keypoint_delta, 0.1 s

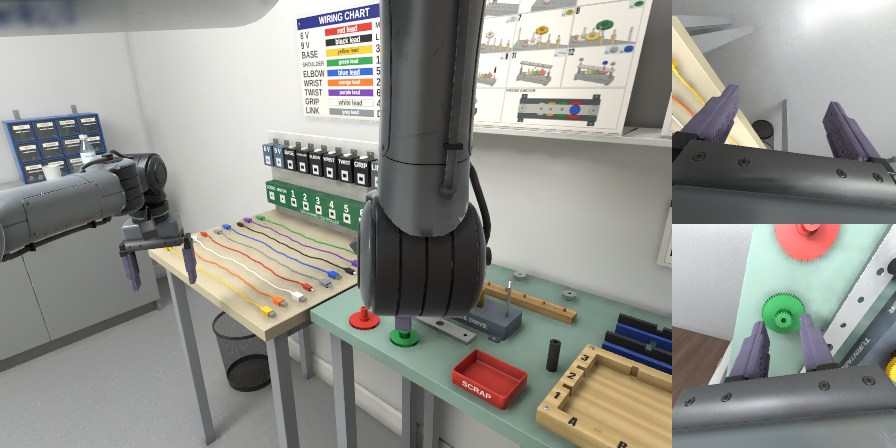R 103 433 662, 1 100 0, 30 0 96, 36. L -351 365 726, 0 100 0, -98 0 -18, 94. Base. Camera 1261, -2 35 94, 100 5 0

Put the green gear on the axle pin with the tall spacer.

R499507500500500499500500499 L500500500 B500500500
